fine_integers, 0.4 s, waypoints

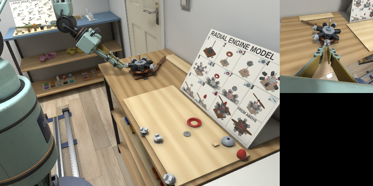R 542 313 860, 63 -31 -71, -45 -89 -1, 10. Camera 292 -753 1353, 26 80 -53, 93 -36 -9
54164,31286,86006,26828,-6475,10978,1003

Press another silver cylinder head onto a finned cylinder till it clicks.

54716,31087,85994,26812,-6495,11006,1009
